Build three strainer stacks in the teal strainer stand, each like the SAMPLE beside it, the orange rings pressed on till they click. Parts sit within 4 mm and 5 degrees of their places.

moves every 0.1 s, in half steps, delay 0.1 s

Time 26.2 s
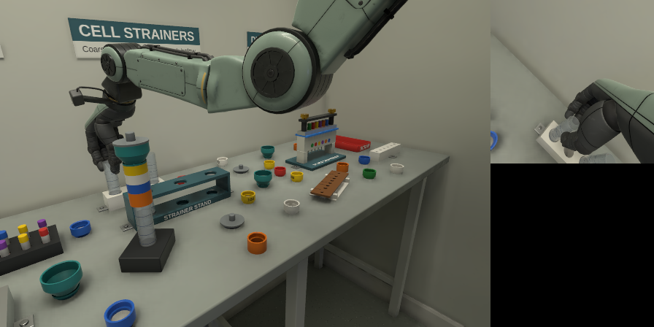C519 R415554408500600500424500565023t520534649i531577650m508577650r486548580e514502345

Rt501506497i499495498m500496498r500500498
Rt501513496i499493497m500495497r500500496
Rt502515496i499493498m500494498
R500498500r500500496
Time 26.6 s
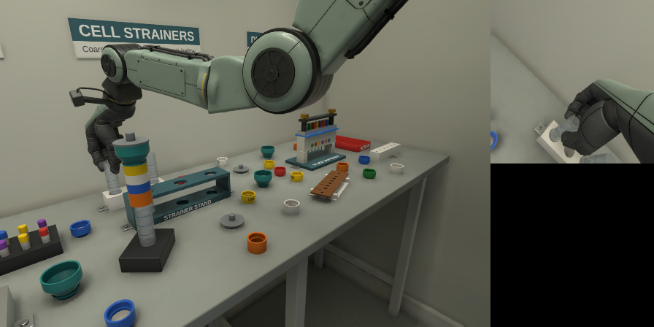C519 R415554408500600500424500565020t519536648i531575649m508575649r486548577e514502345

R500486500t502513497r500500497
R500470500i498492498r500500497
R500450500t501508498i499494499m499497499r500501497
R506436499r500501497
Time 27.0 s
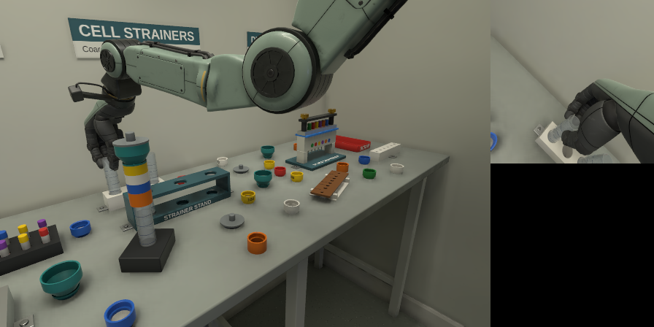C519 R416551408500600500424500565020t520536648i531576650m508575649r486548573e514502346

R531432499500502500500t501509498r500501497
R561436497500504500500t502510498i499493498m500496499r500501497
R583452492498506499500t502512497i498492497m500495498
R596466489498504499500r500501498
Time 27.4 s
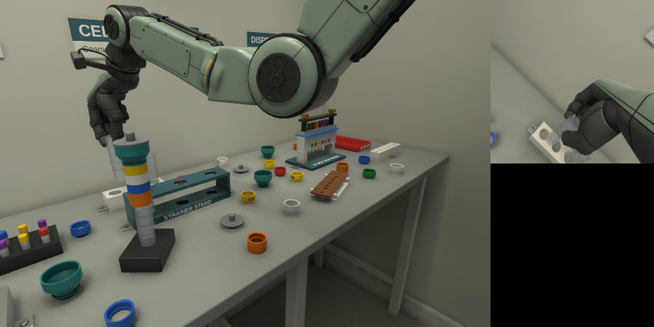C519 R425535407499600501426499567020t519536648i531576650m508575649r486550569e520507344

R601478485t502514496i498490497m500494498r500502498
R600486482498498499500
R597498480498494496500
R592508481498492496500
